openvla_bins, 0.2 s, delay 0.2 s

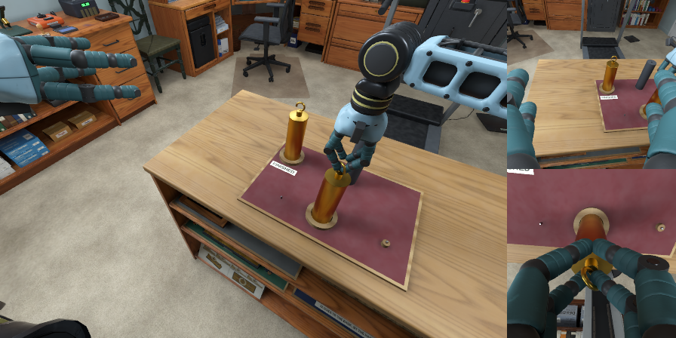R 194 -17 488, 0 67 74, 89 34 -31, 0, tips 19 -5 130, 19 8 130, -19 6 132, -19 -9 131. L -210 -144 319, 62 -34 70, 77 43 -47, 112, tips 19 66 131, 19 -66 131, -19 -66 131, -19 66 131. Camera 563, 0 -67 -74

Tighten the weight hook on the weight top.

128 128 128 128 128 128 0 128 128 128 128 128 128 128 128 128 128 128 128 128 128 128 128 128 128 255 128 128 128 128 128 128 128 128 128 128 128 128
